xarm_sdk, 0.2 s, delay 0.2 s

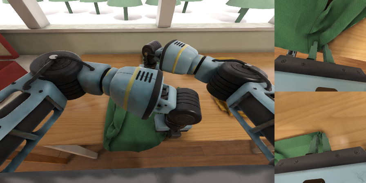R 636 -78 14, 0 1 -100, -1 -100 -1, 13. L 335 -121 15, 0 0 -100, 0 -100 0, 18. Base. Head -1 50. Camera 216 -2 423, 65 -2 -76, -2 -100 0
right.set_servo_cartesian([636.0, -78.0, 14.2, -179.6, 0.1, -0.4])
right.set_gripper_position(101)
left.set_servo_cartesian([335.3, -121.5, 15.4, -180.0, -0.2, 0.1])
left.set_gripper_position(139)
base.move(0.0, 0.0, 0.0)
head.move(-1.3, 49.6)

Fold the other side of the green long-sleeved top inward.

right.set_servo_cartesian([636.0, -72.1, 10.3, -180.2, 0.0, -0.4])
right.set_gripper_position(60)
left.set_servo_cartesian([336.3, -113.6, 13.3, -179.9, -0.2, 0.1])
left.set_gripper_position(29)
base.move(0.1, -0.2, 0.0)
